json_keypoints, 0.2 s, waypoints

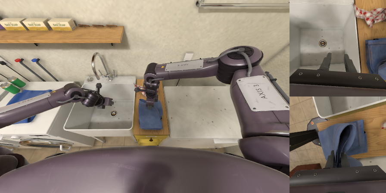R 439 -33 1049, -14 2 -99, 98 -13 -15, 14. L 471 253 1047, 41 -10 -91, -13 -99 5, 36. Base. Head 0 56. Camera 128 2 1642, 56 0 -83, 0 -100 0
{"right": {"points": [456.2, -35.6, 1167.3, 422.2, -30.9, 1051.0, 455.8, -35.3, 1046.1]}, "left": {"points": [421.9, 265.1, 1155.5, 467.7, 224.8, 1048.4, 475.1, 280.7, 1045.4]}, "base": [0.0, 0.0, 0.000], "head": [0.000, 0.978]}

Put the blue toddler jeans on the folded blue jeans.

{"right": {"points": [476.8, -36.7, 1153.9, 441.8, -32.9, 1038.4, 468.7, -35.7, 1033.4]}, "left": {"points": [422.2, 265.0, 1155.7, 467.9, 224.6, 1048.6, 475.4, 280.5, 1045.6]}, "base": [0.0, 0.1, 0.000]}
